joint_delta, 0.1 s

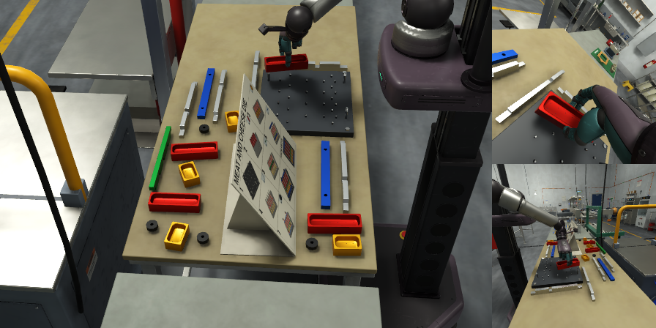R joints 84 88 58 109 43 -74 -60, 403 -322 968, 0 0 -100, 22 -98 0, 40, tips 16 19 124, 23 75 125, 7 75 125, -10 43 56, -22 42 51. Torso joints 929. Base. Camera 356 1291 2058, 9 -71 -70, -100 -9 -3

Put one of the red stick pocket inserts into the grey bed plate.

R506517500494519448565485t502528492i499485497m499485496r500500500l500500500 B500500500
